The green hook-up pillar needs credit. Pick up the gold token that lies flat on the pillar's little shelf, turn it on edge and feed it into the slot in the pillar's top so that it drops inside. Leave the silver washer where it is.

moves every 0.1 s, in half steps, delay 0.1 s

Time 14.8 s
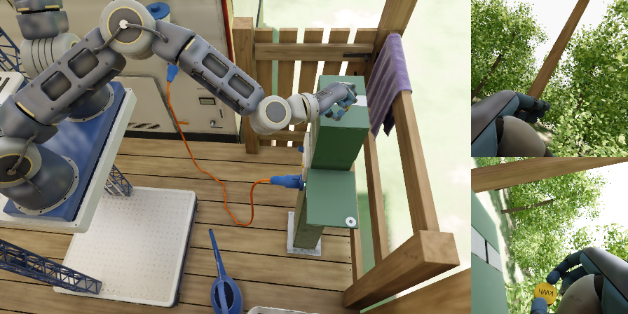C558 R553649372572569501557439555013t514521591i515555591m505538554r491536549e438596385 L447610466568494427436543436081t513510603i518411604m503411605r489410602e377553459

R502500535464486496500
R503504532467484497500
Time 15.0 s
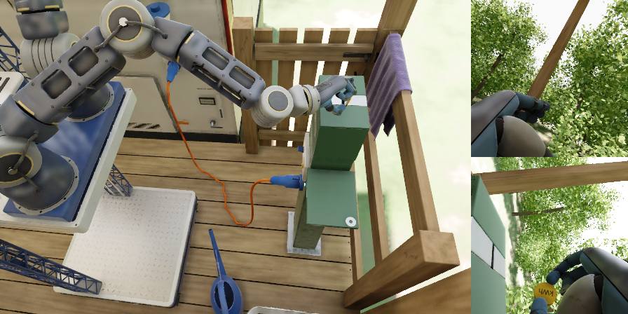C558 R553648377574567494552449568013t514521591i515555591m505538554r491536549e437597387 L447610466568494427436543436081t513510603i518411604m503411605r489410602e377553459

R501506529468482499500
R499504525468480499500
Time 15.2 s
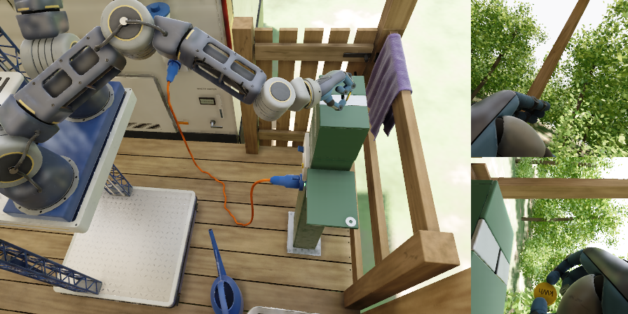C558 R554649380575565490548458577013t514521591i515555591m505538554r491536548e436599389 L447610466568494427436543436081t513510603i518411604m503411605r489410602e377553459

R501504524470478498500
R500506522470476499500
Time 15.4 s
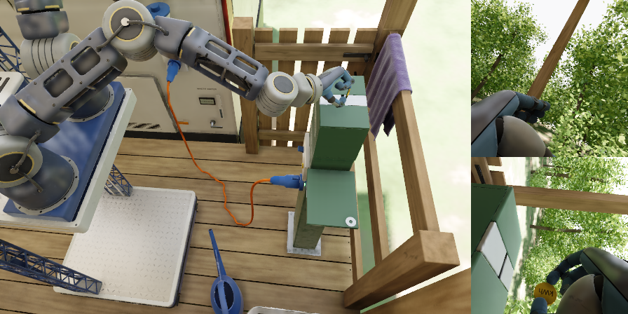C558 R554650383576563487541467585013t514521591i515555591m505538554r491536548e436600389 L447610466568494427436543436081t513510603i518411604m503411605r489410602e377553459

R500504518470476499500
R500502518471476497500
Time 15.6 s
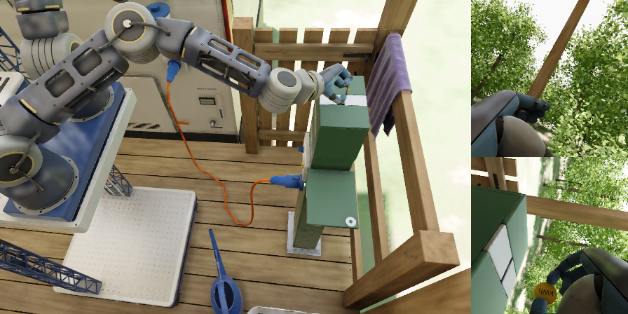C558 R555651386578562487533477592013t514521591i515555591m505538554r491536548e437602389 L447610466568494427436543436081t513510603i518411604m503411605r489410602e377553459

R499504516473476496500
R499502512479478498500
